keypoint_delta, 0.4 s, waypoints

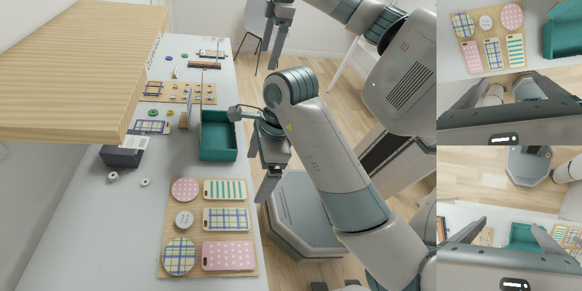R 202 319 709, 0 100 0, 3 0 -100, 128. L 136 446 295, 0 100 0, -3 0 100, 128. Base. Camera 1410, 6 75 66, 100 -8 0

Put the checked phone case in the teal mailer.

R500500500501499500501499500 L465543468502499471500499527 B500500500
